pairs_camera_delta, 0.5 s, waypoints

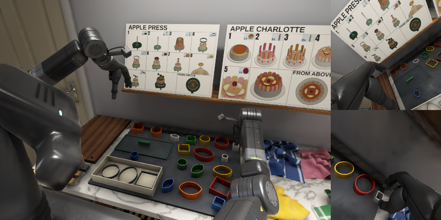R 335 137 928, 4 84 54, 26 -53 81, 36, tips 15 21 124, 24 72 126, 6 72 125, -9 41 66, -22 39 60. L -171 -78 773, 2 88 48, -30 46 -84, 96, tips 15 12 123, 23 -106 124, 6 -106 125, -10 -40 66, -21 -39 60. Base. Camera 1505, -2 -88 -48

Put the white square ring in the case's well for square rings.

R: position x=+1 y=+22 z=+11 rotation rx=-0.1 ry=+0.4 rz=+0.3 thumb thumb_x=+0 thumb_y=+0 thumb_z=+0 middle middle_x=+0 middle_y=+0 middle_z=+0 ring ring_x=+0 ring_y=+0 ring_z=+0 little little_x=+0 little_y=+0 little_z=+0 | L: position x=+0 y=+0 z=+0 rotation rx=+0.0 ry=+0.0 rz=+0.1 thumb thumb_x=+0 thumb_y=+0 thumb_z=+0 index index_x=+0 index_y=+0 index_z=+0 ring ring_x=+0 ring_y=+0 ring_z=+0 little little_x=+0 little_y=+0 little_z=+0 | base forward=+0 left=+0 turn_left=+0.0
